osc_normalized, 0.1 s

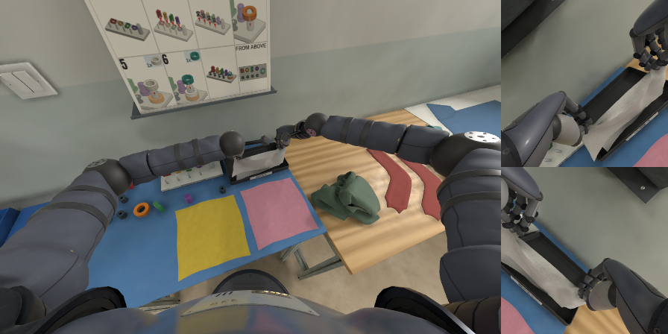R 640 -131 140, 2 6 -100, 87 49 5, 0, tips 16 46 122, 20 58 126, 4 54 126, -12 49 121, -28 50 109. L 580 47 142, 6 -4 -100, -98 -17 -5, 0, tips 12 -44 121, 22 -51 126, 3 -56 126, -13 -47 122, -28 -49 109. Base. Head 0 52. Camera 126 0 659, 62 0 -79, 0 -100 0

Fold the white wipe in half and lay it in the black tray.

[0.015, 0.006, -0.022, 0.000, 0.000, 0.000, 0.99, 0.000, 0.000, 0.000, 0.000, 0.000, 0.000, 0.000, 0.000, 0.000, 0.000, 0.000, 0.000, 0.000, 0.000, 0.000, 0.013, 0.006, -0.030, 0.000, 0.008, -0.006, 1.00, 0.000, 0.000, 0.000, 0.000, 0.000, 0.000, 0.000, 0.000, 0.000, 0.000, 0.000, 0.000, 0.000, 0.000, 0.000, 0.000, 0.000, 0.000, 0.000, 0.000]
